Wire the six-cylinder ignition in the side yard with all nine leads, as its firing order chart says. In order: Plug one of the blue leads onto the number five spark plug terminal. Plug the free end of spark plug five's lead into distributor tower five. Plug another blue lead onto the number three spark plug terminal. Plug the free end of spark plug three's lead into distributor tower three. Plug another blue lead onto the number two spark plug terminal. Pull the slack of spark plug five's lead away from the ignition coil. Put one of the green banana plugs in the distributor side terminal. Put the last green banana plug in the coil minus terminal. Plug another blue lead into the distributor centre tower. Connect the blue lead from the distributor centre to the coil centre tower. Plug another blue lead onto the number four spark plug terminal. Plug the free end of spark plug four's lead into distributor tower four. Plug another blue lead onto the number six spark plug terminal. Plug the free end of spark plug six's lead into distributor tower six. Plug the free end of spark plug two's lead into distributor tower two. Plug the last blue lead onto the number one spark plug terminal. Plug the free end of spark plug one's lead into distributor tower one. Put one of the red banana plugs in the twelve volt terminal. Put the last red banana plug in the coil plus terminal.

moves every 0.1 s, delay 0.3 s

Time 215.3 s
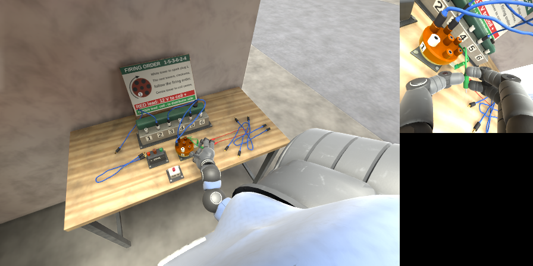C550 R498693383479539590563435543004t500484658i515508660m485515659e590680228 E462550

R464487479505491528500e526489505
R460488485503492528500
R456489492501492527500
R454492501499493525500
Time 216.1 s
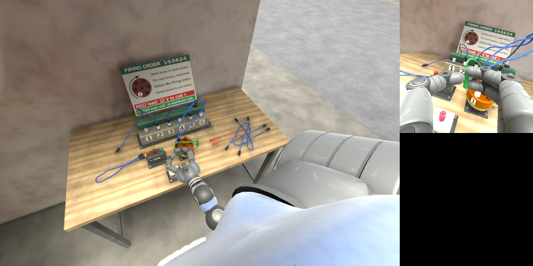C550 R462683374447501584584495553004t500484658i515508660m485515659e595678231 E462550

R471513532e475516535
R480514526e482511529
R486512518e487507519
R493506508e494503510
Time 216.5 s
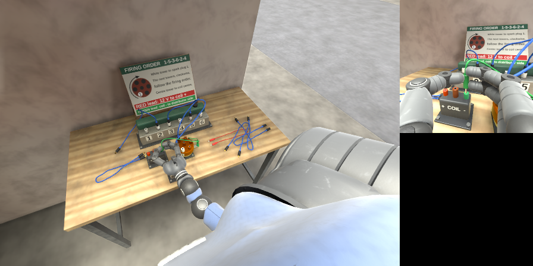C550 R449686386444496583583505556004t500484658i515508660m485515659e582687244 E462550

hold
hold
R500499498
hold
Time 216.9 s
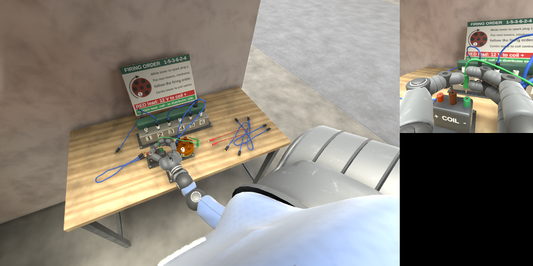C551 R446690391444496583582505556004t500484658i515508660m485515659e578688248 E462550

hold
R500500499
hold
hold
hold
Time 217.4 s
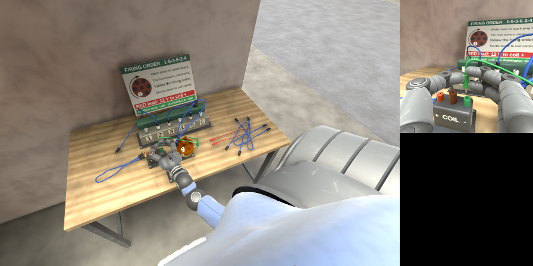C550 R446690391444497583582505556004t500484658i515508660m485515659e578688248 E462550

R502502498501500501500
R504506497502500502500
R503506497
R501503498
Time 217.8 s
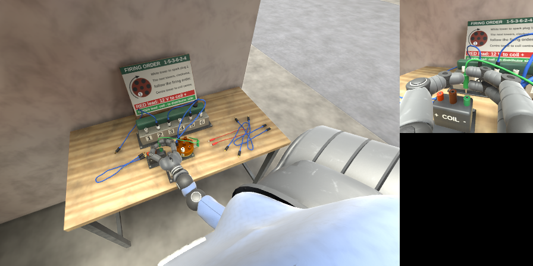C550 R446691391444496583582505556004t500484658i515508660m485515659e578688248 E462550

R499502499
R499501500
R499500500
R499500500
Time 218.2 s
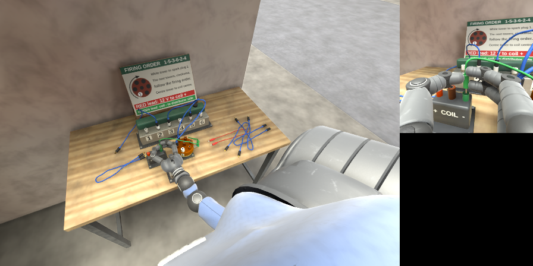C550 R447693390444494582582506557004t500484658i515508660m485515659e578688248 E462550

R499501499
R500502498
hold
hold
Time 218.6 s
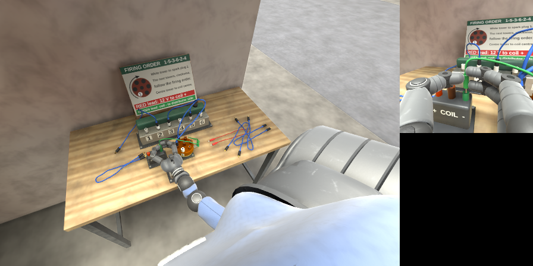C550 R446694391444494582582506556004t500484658i515508660m485515659e578688248 E462550

R500500499
hold
hold
R500501498
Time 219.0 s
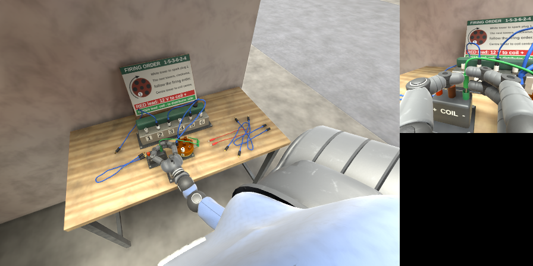C550 R447694391444494582582506557004t500484658i515507660m485515659e578688248 E462550

R500502498
R500504498
R500505498
R500506499
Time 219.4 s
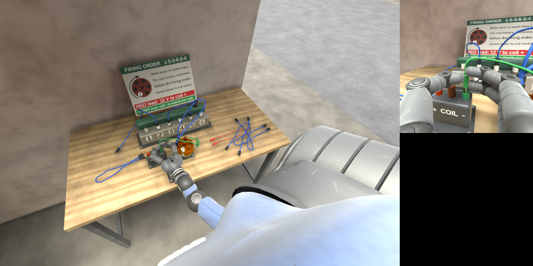C550 R447695391444494582582506557004t500484658i515507660m485515659e578688248 E462550

R499508499m500497499
R499510499
R499512499t500504498i500495498m500497499
R499514498t500505498m500497499
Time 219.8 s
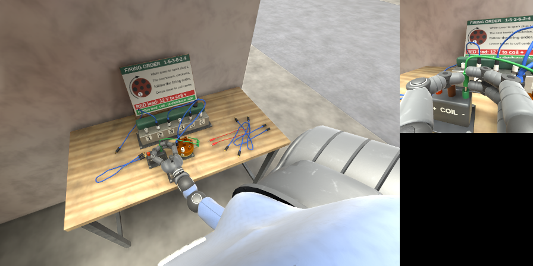C550 R446695391444494582582506557004t500485658i515508660m485514659e577688249 E462550

R499515497t500505497i500493496m500496499
Rt500505498
Rt500506497i500489493m500494498
hold
